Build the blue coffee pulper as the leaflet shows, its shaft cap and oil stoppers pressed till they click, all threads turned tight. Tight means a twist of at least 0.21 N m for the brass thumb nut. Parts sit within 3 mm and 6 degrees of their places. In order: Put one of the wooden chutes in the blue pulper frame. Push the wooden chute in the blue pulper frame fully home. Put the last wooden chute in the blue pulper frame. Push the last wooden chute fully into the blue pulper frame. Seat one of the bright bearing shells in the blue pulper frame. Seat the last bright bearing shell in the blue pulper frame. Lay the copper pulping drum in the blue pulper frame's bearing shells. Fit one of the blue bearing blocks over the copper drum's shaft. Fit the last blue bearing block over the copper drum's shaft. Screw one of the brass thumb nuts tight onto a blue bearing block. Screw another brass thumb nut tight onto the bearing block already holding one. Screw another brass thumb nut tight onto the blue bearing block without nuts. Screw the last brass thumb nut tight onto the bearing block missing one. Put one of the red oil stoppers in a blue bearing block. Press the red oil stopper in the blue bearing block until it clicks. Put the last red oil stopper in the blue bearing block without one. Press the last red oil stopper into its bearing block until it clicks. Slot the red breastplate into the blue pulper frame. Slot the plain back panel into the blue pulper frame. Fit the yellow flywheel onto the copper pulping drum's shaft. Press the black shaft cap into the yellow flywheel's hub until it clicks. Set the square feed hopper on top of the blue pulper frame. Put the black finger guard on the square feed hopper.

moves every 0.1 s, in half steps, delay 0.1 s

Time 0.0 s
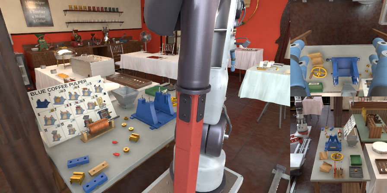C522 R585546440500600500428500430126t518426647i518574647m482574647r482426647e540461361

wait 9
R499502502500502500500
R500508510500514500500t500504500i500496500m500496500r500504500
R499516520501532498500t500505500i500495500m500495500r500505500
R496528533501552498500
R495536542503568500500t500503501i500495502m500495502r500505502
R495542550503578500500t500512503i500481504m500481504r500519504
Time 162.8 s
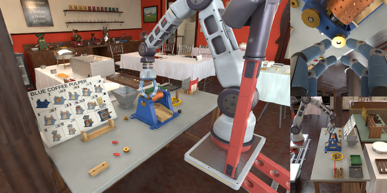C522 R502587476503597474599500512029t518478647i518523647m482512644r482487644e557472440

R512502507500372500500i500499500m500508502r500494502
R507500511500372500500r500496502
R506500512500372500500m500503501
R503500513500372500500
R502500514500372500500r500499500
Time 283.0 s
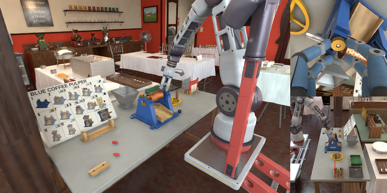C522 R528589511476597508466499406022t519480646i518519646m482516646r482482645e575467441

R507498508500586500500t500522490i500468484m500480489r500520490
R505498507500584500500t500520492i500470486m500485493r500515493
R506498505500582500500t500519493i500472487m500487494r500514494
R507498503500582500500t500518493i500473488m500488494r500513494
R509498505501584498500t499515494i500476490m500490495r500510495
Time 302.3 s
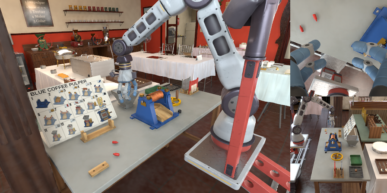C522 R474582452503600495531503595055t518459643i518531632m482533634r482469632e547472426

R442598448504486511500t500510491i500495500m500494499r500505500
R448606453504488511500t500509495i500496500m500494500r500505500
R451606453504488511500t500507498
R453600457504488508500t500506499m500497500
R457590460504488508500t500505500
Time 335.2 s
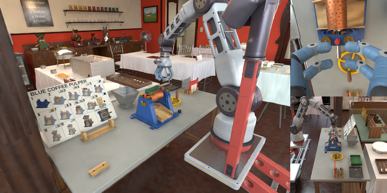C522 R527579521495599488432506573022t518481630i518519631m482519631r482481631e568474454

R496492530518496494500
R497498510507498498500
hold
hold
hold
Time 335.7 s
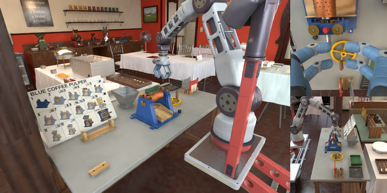C522 R527577526499600498431501572022t518481630i518519631m482519631r482481631e567473453

R500500500t500498502i500502502m500502502r500498502
Rt500487511i500514511m500513511r500487511
Rt500470517i500534517m500533517r500466517
Rt500454514i500543514m500543514r500457514
Rt500459506i500538506m500538506r500462506
Rt500474500i500526500m500525500r500474500
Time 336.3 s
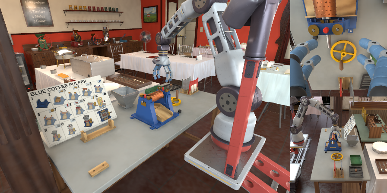C522 R527577526499600498431501572094t519444648i518554648m482555648r482446648e567473453

Rt500489498i500514498m500514498r500486498
hold
hold
Rm500501500 B500498500
B500490500
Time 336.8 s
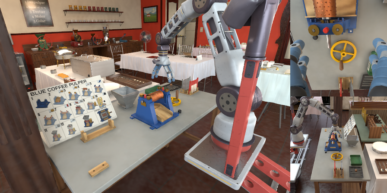C522 R527577526499600498431501572126t519426646i518574647m482574646r482426646e567473453

B500479500
B500467500
B500457500
B500448500
B500440500
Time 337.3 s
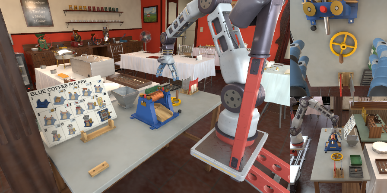C522 R537577536499600498431501572126t519426646i518574647m482574647r482426646e576473461

B500434500
B499429500
B499427500
B500427500
B501429500
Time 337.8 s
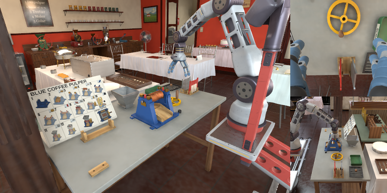C522 R561577560499600498431501572126t519426646i518574647m482574647r482426646e600473484

B500432500
B499437500
B500443500
B500452500
B500461500
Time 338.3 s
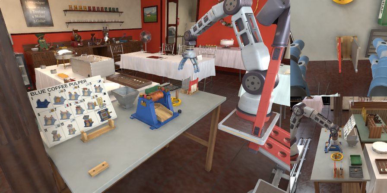C522 R584577583499600498431501572126t519426646i518574647m482574647r482426646e623473507

B500472499
B500483500
hold
hold
hold
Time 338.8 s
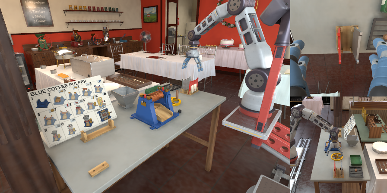C522 R592577590499600498431501572126t519426646i518574647m482574647r482426646e632473516

hold
hold
R500516500t500504500i500497500m500497500r500503500
R502534501t500507500i500494500m500493500r500507500
R503552500501500498500t500510500i500491500m500491500r500510500
R503556500504500498500t500510500i500490500m500490500r500511500
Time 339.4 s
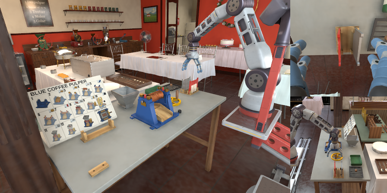C522 R592582590499600498431501572122t519431646i518569647m482569647r482431647e632474517

R503552500t500509500i500489500m500490500r500511500
R502540501t500507500i500489500m500489500r500511500
R503522500t500505500i500489500m500489500r500511500
R500508500t500505500i500489500m500489500r500511500
Rt500506500i500489500m500489500r500511500
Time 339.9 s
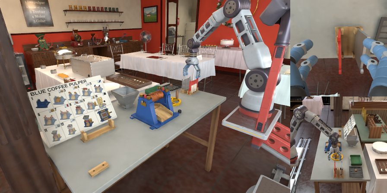C522 R592591590500600500431500572093t519444647i518553647m482553647r482448647e630477521

Rt500507500i500489500m500489500r500512500
Rt500508500i500488500m500489500r500512500
Rt500508500i500488500m500488500r500512500
Rt500509500i500488500m500488500r500512500
Rt500509500i500488500m500488500r500512500
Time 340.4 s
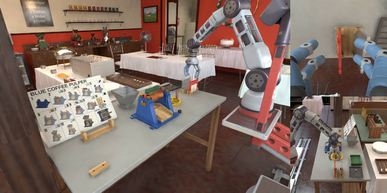C522 R592591590500600500431500572066t519455647i518537647m482537647r482464647e630477521

Rt500509500i500488500m500488500r500512500
R502500501500502500500t500509500i500489500m500489500r500505500
R508506509502500501500t500510500i500494500m500494500r500505500
R518512519t500511500i500496500m500496500r500504500
R524520524502498501500t500512500
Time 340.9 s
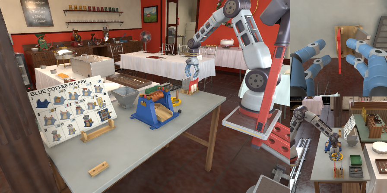C522 R593592591499600500431499572037t519469647i518522647m482523647r482476647e630477521

R526524526502498501500t500503499i500493498m500493498r500506498
R521528522503498503500t500501500i500499500m500499500r500501500
R515534517t500502500
R508540509t500505499i500496499m500496499r500504499
R502544504t500501500i500502500m500501500r500499500
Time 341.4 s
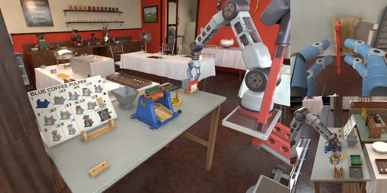C522 R598599596498600502430498571026t519477647i518519647m482520647r482480646e631479526

R498540499t500500501i500501500
R498538499t500500501i500504501r500497501
R500522500
R500510500i500501500
R500500500
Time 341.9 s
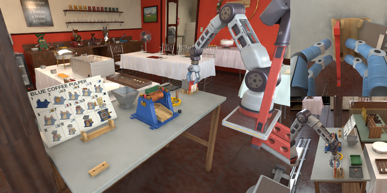C522 R598608597498600502430498571026t519479647i518521647m482520646r482479647e629483531

hold
hold
Rt500504500i500497500m500497500r500503500
Rt500506500i500495500m500496500r500505500
Rm500496500
Rt500506500i500495500m500495500r500505500
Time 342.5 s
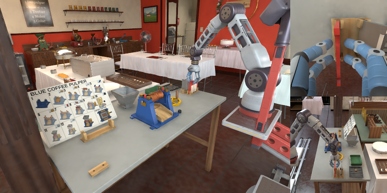C522 R598608597498600502430497571018t519483647i518518646m482518646r482482647e629483531

Rt500506500i500495500m500496500r500505500
Rt500506500i500495500m500495500r500505500
Rt500506500i500495500m500495500r500505500
Rt500506500i500495500m500495500r500505500
Rt500501499i500500499m500498500r500505500
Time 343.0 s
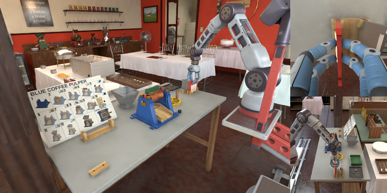C522 R598607597498600502430497571006t519490647i518512647m482513647r482488647e629483531

Rt500500499m500501500r500505500
Rt500506498i500494498m500494498r500504498
Rt500513495i500483494m500484493r500513493
Rt500519491i500474488m500475487r500522487
Rt500520489i500472485m500472485r500525485
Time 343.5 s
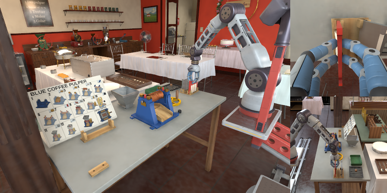C522 R598607597498600502430497571003t519492647i518512647m482512647r482492647e629483531

Rm500474486
Rr500524487
R500500500500502500500
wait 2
R500476500
R497450497
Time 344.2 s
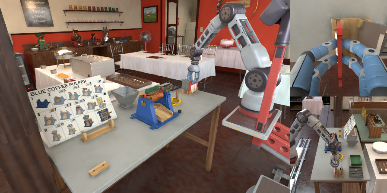C522 R598608597498600501431497572002t519493647i518511646m482511646r482493646e629483531

R484420482
R469406462
R452402438
R439410425
R433418418498500499500
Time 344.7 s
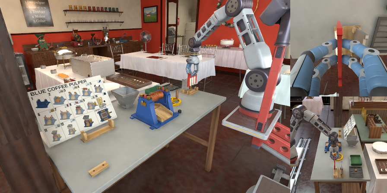C522 R591587588498600502431497572002t519493647i518511646m482511646r482493646e631475519

R433420415
R431424414
R428432408
R423444404498502499500
R421456400
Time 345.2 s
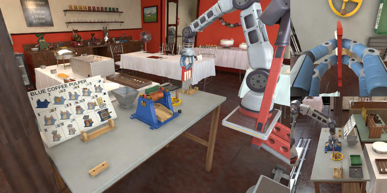C522 R576570568498600502431498572002t519493647i518511646m482511646r482493646e631468501

R417470399
R416480397
R416486397
R416486397
R416486397i500472485r500523488
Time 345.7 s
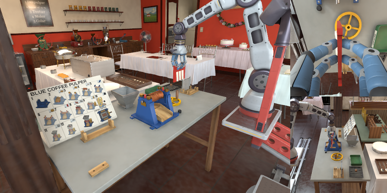C522 R554563540499600501431498573002t519493647i518511646m482511646r482493646e628466491

R415486395497500500500
R416486397
R416486397
R418486395
R416488397498502499500
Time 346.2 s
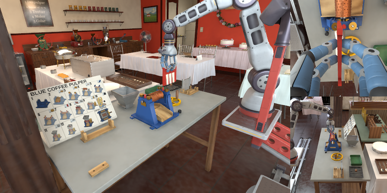C522 R533560513500600501431499573002t519493647i518511646m482510646r482492646e620468485

R420488402
R429492412
R454510440
R477528471
R493526492
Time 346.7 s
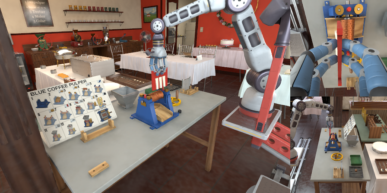C522 R517560492500600500432500573002t519493647i518511646m482510646r482492646e607473479

hold
hold
hold
hold
R501498498500498500500
R499500494503494500500
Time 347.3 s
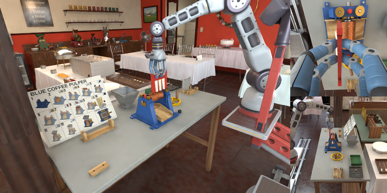C522 R516562492500600500432500573002t519493647i518511646m482510646r482492646e606474479

R499502492503490500500t500520489i500471484m500475487r500523488
R501502493
R501502498
R500504500
R500508500
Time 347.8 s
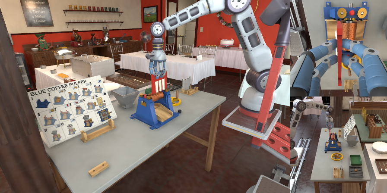C522 R516563491500600501428499570002t519493647i518511646m482510646r482492646e606474478

R500510500
R500510500
R500510500
R502510501
R500510500
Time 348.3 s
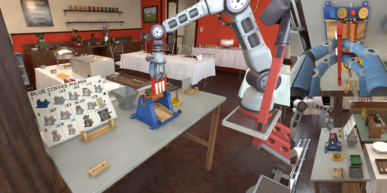C522 R516566491500600501428499570002t519493647i518511646m482510646r482492646e605474479

R500510500
R500510500
R502510501
R500510500
R500510500
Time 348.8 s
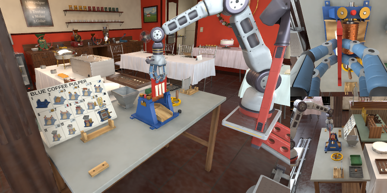C522 R516569491500600501429499570002t519493647i518511646m482510646r482492646e604475479

R500510500
R500510500i500471483m500476488r500522489
R500510500
R500512500
R500510500
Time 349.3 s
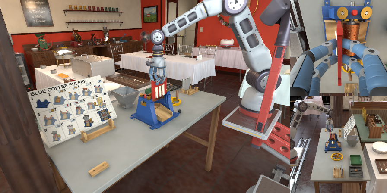C522 R516572491500600501429499570002t519493647i518511646m482510646r482492646e603475479

R500510500
R500510500
R500512500
R500510500
R502510501
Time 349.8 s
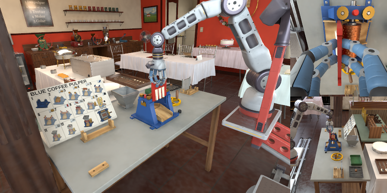C522 R516576491500600501429499570002t519493647i518511646m482510646r482492646e602476479

R500510500
R500510500
R500510500
R500510500
R500510500
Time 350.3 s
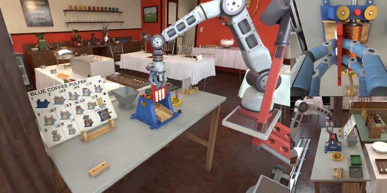C522 R516579491500600501429499570002t519493647i518511646m482510646r482492647e601476479

R500510500
R502510501
R500512500
R500510500
R500510500
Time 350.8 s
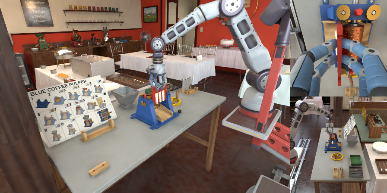C522 R516582491500600501429499570002t519493647i518511646m482510646r482492647e600477479

R500508500
R500510500
R500510500
R500510500
R500510500
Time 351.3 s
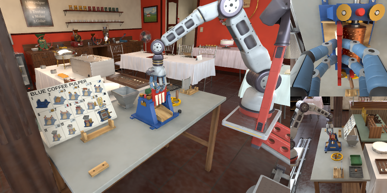C522 R516585491500600501429499570002t519493647i518511646m482510646r482492647e599478479

R500512500
R502512501
R502510501
R500510500
R500510500
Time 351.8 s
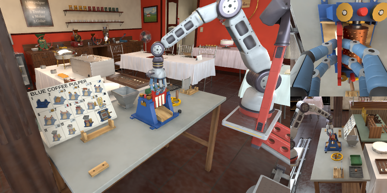C522 R516588491500600501429499570002t519493647i518511646m482510646r482492647e598479480

R500506500
R500498500
hold
Rt500521488r500522489
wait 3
R500500500t500513494i500481491m500485494r500513494
Rt500502499i500496499m500497499r500502499
Rt500499500i500501500m500501500r500499500
hold
R500502500t500500499i500501500m500501500
Rt500499500r500499500
Rt500496500i500503500m500504500r500496500
Rt500490499i500508499m500508499r500491499
Rt500489499i500510499m500509499r500490499
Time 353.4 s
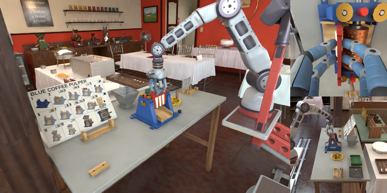C522 R516588491500600501429499570008t519490647i518513647m482513647r482489647e597479480

Rt500493500i500507500m500506500r500493500
Ri500502500m500502500
R500488500t500499500i500500501m500501500r500498500
R502464501t500499500r500499500
R511446519
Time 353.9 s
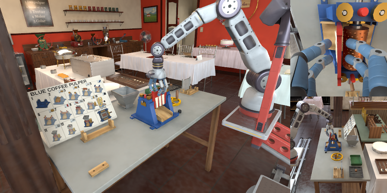C522 R516588491500600501429499570026t519480647i518521646m482521646r482480647e597479480

R525440549
R541446579
R555458601
R562472611
R562478614500500500500
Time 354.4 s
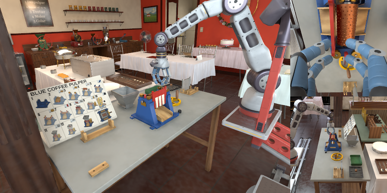C522 R523575505500600501429499570026t519479647i518521647m482521646r482479646e607474484

R562480614
R564484615
R562490617
R561496616
R561500616
